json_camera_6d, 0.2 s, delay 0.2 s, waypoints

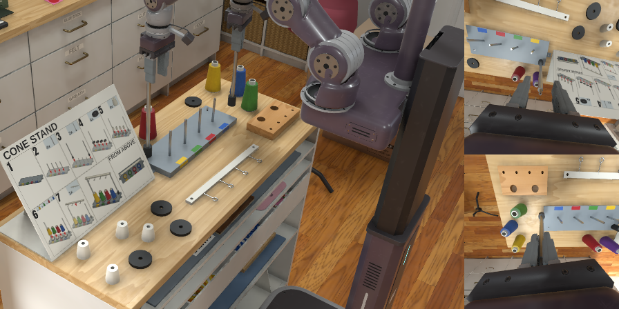R 16 -342 2070, -8 80 59, -37 52 -77, 11. L -207 -220 1807, -10 81 58, -52 46 -72, 44. Base. Camera 1188, 9 -81 -59
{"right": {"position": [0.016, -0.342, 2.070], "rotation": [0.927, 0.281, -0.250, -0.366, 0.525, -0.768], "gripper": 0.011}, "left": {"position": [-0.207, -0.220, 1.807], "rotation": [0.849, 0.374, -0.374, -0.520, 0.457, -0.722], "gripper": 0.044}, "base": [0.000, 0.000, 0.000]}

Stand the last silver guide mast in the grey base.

{"right": {"position": [-0.054, -0.348, 2.076], "rotation": [0.930, 0.283, -0.237, -0.356, 0.522, -0.775], "gripper": 0.000}, "left": {"position": [-0.207, -0.220, 1.807], "rotation": [0.849, 0.373, -0.375, -0.520, 0.457, -0.722], "gripper": 0.044}, "base": [0.000, 0.000, 0.001]}
